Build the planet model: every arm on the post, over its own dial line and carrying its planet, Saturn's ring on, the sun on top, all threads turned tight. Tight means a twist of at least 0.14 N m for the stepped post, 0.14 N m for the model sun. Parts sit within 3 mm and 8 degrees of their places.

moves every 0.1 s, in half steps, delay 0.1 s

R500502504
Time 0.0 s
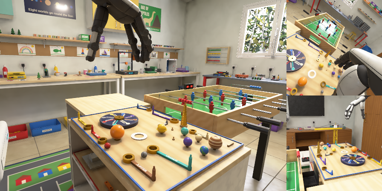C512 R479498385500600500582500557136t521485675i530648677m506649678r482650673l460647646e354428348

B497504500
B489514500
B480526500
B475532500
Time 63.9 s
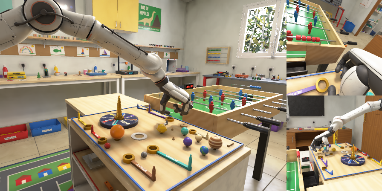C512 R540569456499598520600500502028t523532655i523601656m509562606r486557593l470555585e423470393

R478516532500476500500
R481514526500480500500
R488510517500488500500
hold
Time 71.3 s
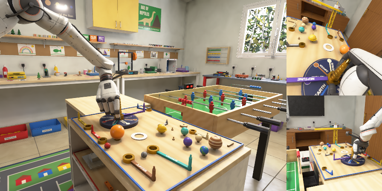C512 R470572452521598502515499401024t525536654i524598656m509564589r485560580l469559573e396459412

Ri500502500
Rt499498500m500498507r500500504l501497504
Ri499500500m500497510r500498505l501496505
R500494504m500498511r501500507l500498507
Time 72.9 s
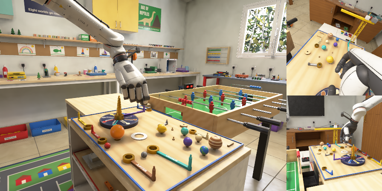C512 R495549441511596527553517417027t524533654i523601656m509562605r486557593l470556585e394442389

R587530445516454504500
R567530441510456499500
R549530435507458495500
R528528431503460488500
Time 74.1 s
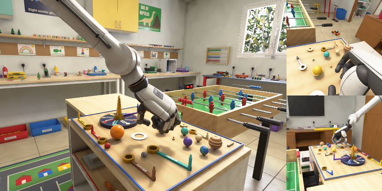C512 R512564402492593536598513488027t524533654i523601656m509562605r486557593l470556585e403440365

R497510473501486494500
R495512473501486494500
R495512471503484492500
R495512471503484492500
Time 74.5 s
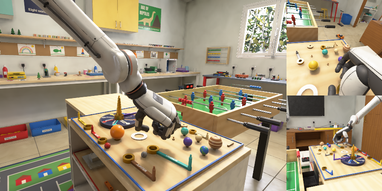C512 R511566395492593535600509499027t524533654i523601656m509562605r486557593l470556585e404440362

R496516465503482492500
R494520463503480492500
R496524463503482492500
R497524472503486494500
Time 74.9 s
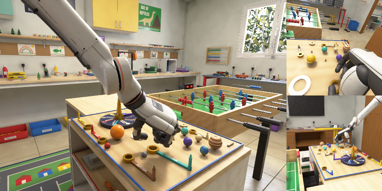C512 R510569387493593536599502513027t524533654i523601656m509562605r486557593l470556585e406441357

R497516488502492496500
R500506498
hold
hold
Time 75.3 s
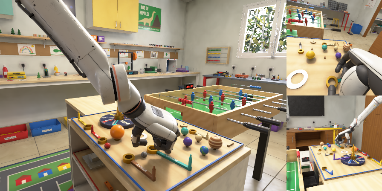C512 R509572384493593537598500518027t524533654i523601656m509562605r486557593l470556585e408443354

R498520504
R496534504
R498536504
R500524502
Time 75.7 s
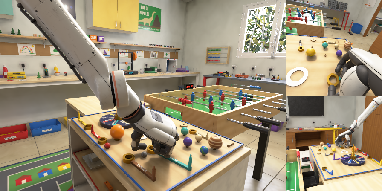C512 R509576384493593537598500518027t524533654i523601656m509562605r486557593l470556585e410444354

R500514502
hold
Rt499499501i500500501
hold
Rt500504501i500498501
Rt500507500i500495500
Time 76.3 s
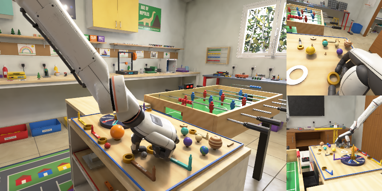C512 R509578384493593537598500518027t524533654i523600656m509562605r486557593l470556585e411445354

hold
Ri500495500
Rt500501499i501497499
Rt501509497i502489496m500500497r500500497l500500497
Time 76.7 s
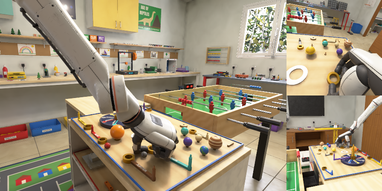C512 R509578384493593537598500518020t524538655i524597656m509562605r486557593l470556585e411445354

Rt501517493i503482492m500499495r500500496l501500496
Rt501514495i502485494r500500496l501501496
R500500502i502487496m500500495r500500496l501501496
R500488504t501509497i502491497m500500495r500501496
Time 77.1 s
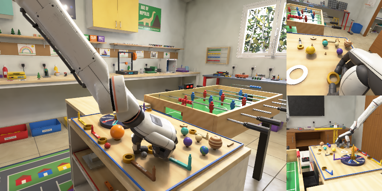C512 R509578384493593537598500518018t524539654i524594655m509561601r486557590l470556581e411446354

R499474506500500502500m500500496r500501496l501501497
R496462514497504506500t501510497m500500496r500501496l500501497
R491462523497508510500i501490497m500500496r500501496l500501497
R486468535496512514500t501512496i501488496m500500496r500501496l500501497
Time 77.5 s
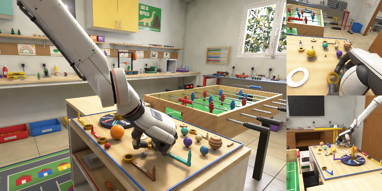C512 R508574385492593537598501518018t524539654i525595656m509561596r486558585l470557577e408443355

R482476536498514516500t501514495i502486495m500501497l500501497
R481480540498514516500t502517493i503484493m500501497r499501497
R481482540498512518500t502519492i503483492m500502498r499502498l500501499
R481484542498514518500t502521491i504481491
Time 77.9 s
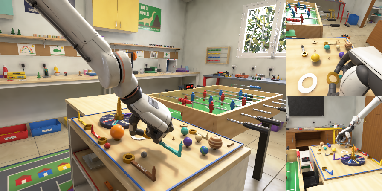C512 R504567392486592537599512507018t524539655i524594656m509562591r486559581l469559573e402439359

R481482542498516520500
R476480550500518522500
R474478555501520524500
R466474567501524526500
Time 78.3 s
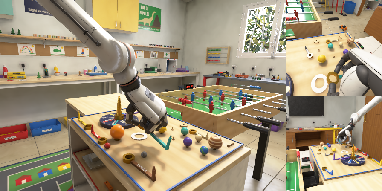C512 R499562401478589539596526494019t525539654i525594656m509564589r485560580l469560572e399437362

R460470574501528524500
R457468576500528514500
R458470572500526502500
R461474564499524494500
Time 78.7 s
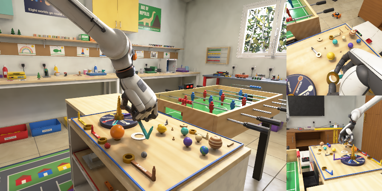C512 R491555416474585546588540476019t525539654i525594656m509564589r485560580l469560572e393435367

R466478557497520492500
R470482549495518491500
R473486545493516489500
R473486543493514487500
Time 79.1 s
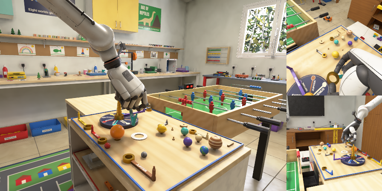C512 R484550428487587547586534461019t525539654i525594656m509564589r485560580l469560572e383431369

R473486543491514487500
R473486545491516487500
R470484551490518485500
R463482562486522480500
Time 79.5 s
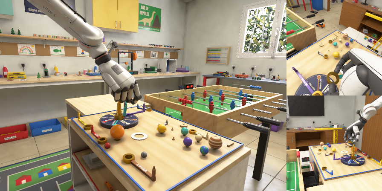C512 R479546437502590543583522450019t525539654i525594656m509564589r485560580l469560572e377430372

R458480570482524478500
R465490563484522480500
R475500546489516487500
R487506525495508493500
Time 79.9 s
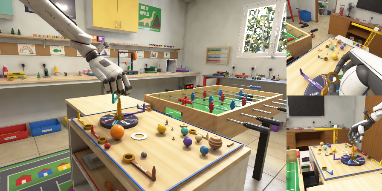C512 R472542449522593531576503435019t525539655i525594656m509564589r485560580l469560572e375431380

hold
hold
R502502502500498502500
R500502504
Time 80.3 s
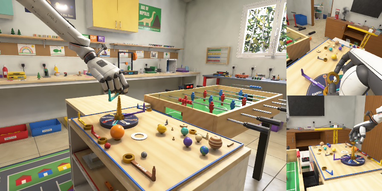C512 R471542452526592528573499432019t525539655i525594656m509564589r485560580l469560572e375432383

hold
hold
hold
R502524500497502506500
R502548500497502510500
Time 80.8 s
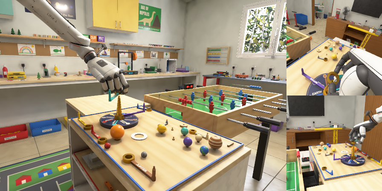C512 R471542452526593528574500433019t525539655i525594656m509564589r485560580l469560572e375432383

R502562500
R500564502500500502500
R500564502
R500560502
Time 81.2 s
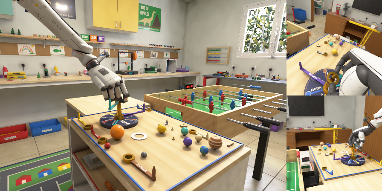C512 R470554451521594526573502432019t525539655i525594656m509564589r485560580l469560572e379435388

R500548500
R500536502
R502526502
R500524502
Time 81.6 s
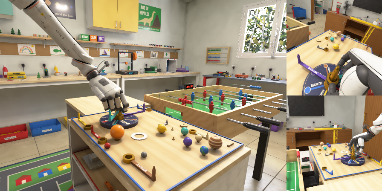C512 R470564451521594527573503432019t525539655i525594656m509564589r485560580l469560572e382438392

R500520502
R500518502
Rt503521491i502481492
R502506502
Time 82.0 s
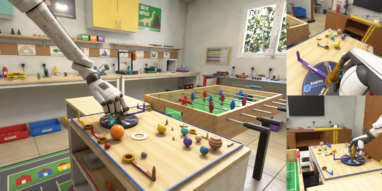C512 R470568451521594527573503432018t525539654i525594656m509564589r485560580l469560572e384440394

hold
hold
R500504502500496500500
R502504502500494500500
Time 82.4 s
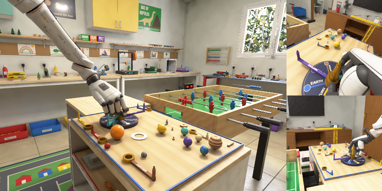C512 R470568451522594527573502432018t526539654i524594655m509564589r485560580l469560572e384440394

R502504502500492500500
R502504502500492500500
hold
hold
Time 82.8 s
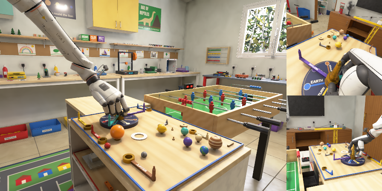C512 R470568451520594528577502436018t526539654i524594655m509564589r485560580l469560572e384439393

Rt500516494i502486495
Rt500506498i501495498
Rt500499500i500501500
Rt500499500
Rt500498500i500502500
